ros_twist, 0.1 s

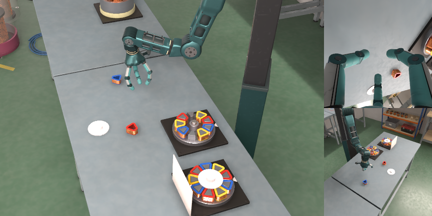R 392 66 80, -32 29 -90, -44 79 41, 58, tips 0 -29 152, 25 15 153, -46 27 153. Base. Camera -81 1564 1296, 18 -73 -66, -97 -24 0

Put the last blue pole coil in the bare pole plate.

twist: {linear: {x: 0.187, y: -0.129, z: -0.027}, angular: {x: 0.05, y: 0.01, z: -1.39}}
gripper: {position: 0.058}
thumb: {thumb_x: 0.000, thumb_y: 0.000, thumb_z: 0.000}
index: {index_x: 0.000, index_y: 0.000, index_z: 0.000}
middle: {middle_x: 0.000, middle_y: 0.000, middle_z: 0.000}
cmd_vel: {linear: {x: 0.000, y: 0.000}, angular: {z: 0.00}}
